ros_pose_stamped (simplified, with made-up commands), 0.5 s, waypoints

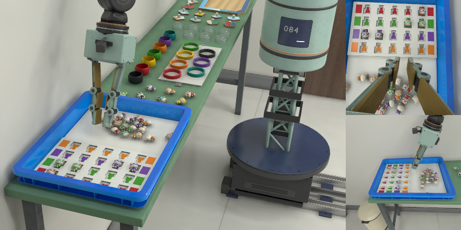R 1006 -461 86, 36 -1 -93, -10 -99 -3, 21. Camera 2162 66 847, -83 -23 -51, -28 96 3
pose: {position: {x: 1.0057, y: -0.4606, z: 0.0864}, orientation: {x: -0.982, y: 0.052, z: -0.182, w: 0.006}}
gripper: {position: 0.0211}

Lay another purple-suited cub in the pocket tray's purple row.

pose: {position: {x: 0.8801, y: -0.4511, z: 0.0681}, orientation: {x: -0.995, y: 0.093, z: -0.023, w: 0.003}}
